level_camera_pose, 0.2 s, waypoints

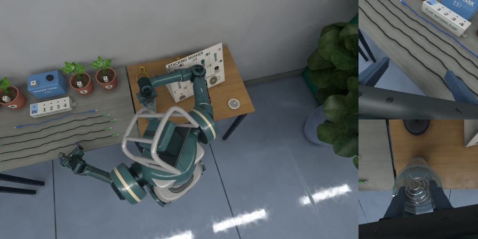R -151 1168 584, 0 100 0, 90 0 45, 45. L -626 1283 306, -62 58 53, 65 -1 76, 110. Base. Camera 2194, 3 93 38, 100 -3 0
R462792396500600500590500545045 L344821326438558553565499576110 B500500500

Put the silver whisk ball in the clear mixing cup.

R462792396501600500590499545042
